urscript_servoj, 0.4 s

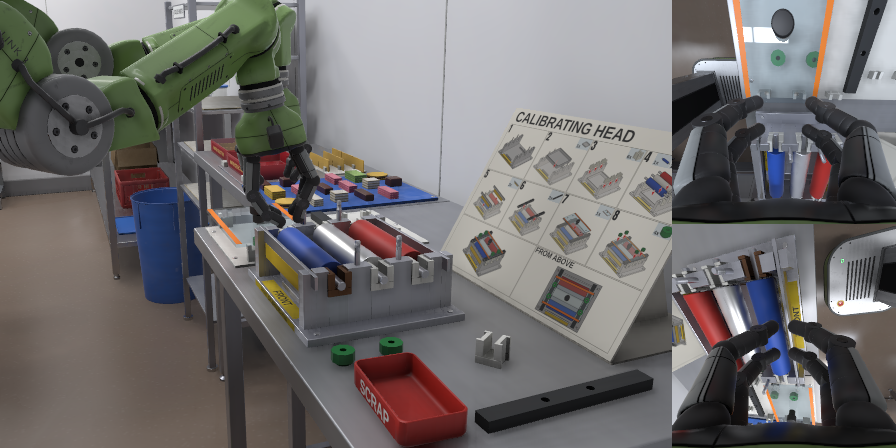R joints -32 -34 59 88 125 133 -10, 385 -37 137, 18 -1 -98, -97 16 -18, 9, tips 19 -13 147, 18 13 147, -18 12 147, -18 -12 146. L joints 1 -32 79 60 129 135 -53, 443 206 142, 1 0 -100, 100 -1 1, 46, tips 19 31 147, 18 -31 146, -18 -31 146, -18 31 146. Torso joints 848. Base. Camera 98 -925 381, 36 89 -27, 93 -38 0
servoj([-0.5634, -0.5856, 1.0312, 1.5391, 2.1763, 2.3228, -0.1682]) # right
rq_move(236) # right
set_thumb([0.019, -0.013, 0.147]) # right
set_index([0.018, 0.013, 0.147]) # right
set_middle([-0.018, 0.012, 0.147]) # right
set_ring([-0.018, -0.012, 0.146]) # right
servoj([0.0231, -0.5610, 1.3743, 1.0513, 2.2579, 2.3613, -0.9169]) # left
rq_move(162) # left
set_thumb([0.019, 0.031, 0.147]) # left
set_index([0.018, -0.031, 0.146]) # left
set_middle([-0.018, -0.031, 0.146]) # left
set_ring([-0.018, 0.031, 0.146]) # left
set_torso([0.848])
set_base([0.000, 0.000, 0.0000])

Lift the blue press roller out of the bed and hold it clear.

servoj([-0.6291, -0.5207, 0.8919, 1.5124, 2.2828, 2.1447, -0.1267]) # right
set_index([0.018, 0.012, 0.147]) # right
set_middle([-0.018, 0.013, 0.147]) # right
set_ring([-0.018, -0.013, 0.146]) # right
set_base([0.000, 0.000, -0.0001])
